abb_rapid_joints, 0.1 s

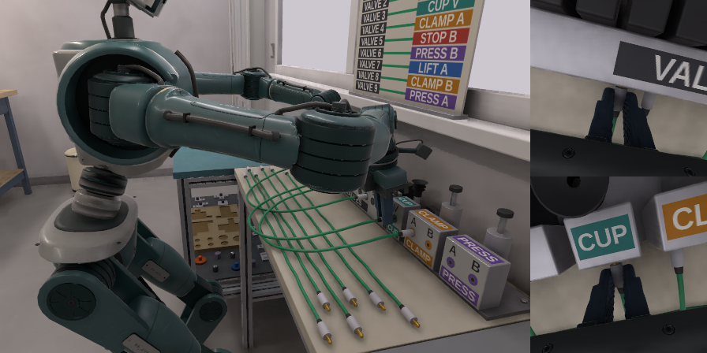R joints 83 41 -90 95 -105 80 -124, 528 -186 857, 21 0 -98, 0 -100 0, 12. L joints 86 22 -94 88 76 -80 68, 526 60 857, 21 0 -98, 1 -100 0, 12. Torso joints 333. Base. Camera 141 -765 1184, 20 92 -34, 98 -22 0
T_ROB_R: MoveAbsJ [83.5,41.2,-89.7,95.5,-105.2,79.6,-124.2], vmax, fine, tool0;
T_ROB_R: g_MoveTo 11.6;
T_ROB_L: MoveAbsJ [86.3,21.8,-93.6,87.7,75.6,-80.1,68.1], vmax, fine, tool0;
T_ROB_L: g_MoveTo 11.6;
Set_torso [333.1];
Set_base [0.0,0.0,0.0];

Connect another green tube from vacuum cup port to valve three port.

T_ROB_R: MoveAbsJ [83.4,39.9,-89.6,92.4,-105.0,79.2,-125.9], vmax, fine, tool0;
T_ROB_R: g_MoveTo 0.0;
T_ROB_L: MoveAbsJ [86.1,20.9,-93.4,84.5,75.5,-79.6,66.0], vmax, fine, tool0;
T_ROB_L: g_MoveTo 0.0;
Set_base [-0.2,0.0,0.0];
